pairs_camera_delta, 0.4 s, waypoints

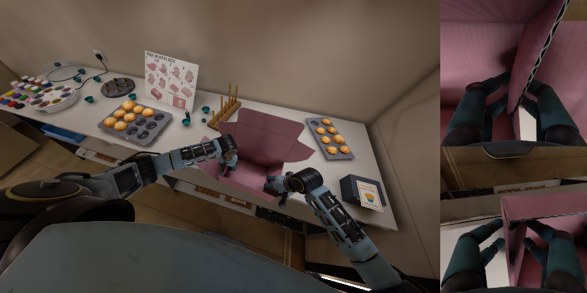R 241 186 660, -12 36 92, -91 -42 4, 35, tips 19 -23 131, 19 28 132, -19 24 131, -19 -23 131. L 41 94 750, 6 44 89, -93 -31 22, 0, tips 18 2 130, 19 -10 130, -19 -4 129, -19 8 129. Base. Head 18 55. Camera 693, 0 -57 -82

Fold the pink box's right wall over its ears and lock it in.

R: position x=+3 y=+6 z=+5 rotation rx=+0.1 ry=+0.0 rz=+0.0 grip=-30 thumb thumb_x=+0 thumb_y=+15 thumb_z=-5 index index_x=+0 index_y=-23 index_z=-7 middle middle_x=+0 middle_y=-23 middle_z=-8 ring ring_x=+0 ring_y=+21 ring_z=-7 | L: position x=+0 y=+3 z=+7 rotation rx=-0.8 ry=-0.5 rz=+0.1 thumb thumb_x=+0 thumb_y=-13 thumb_z=-7 index index_x=+0 index_y=+21 index_z=-10 middle middle_x=+0 middle_y=+17 middle_z=-9 ring ring_x=+0 ring_y=-19 ring_z=-9 | base forward=+0 left=+1 turn_left=+0.0
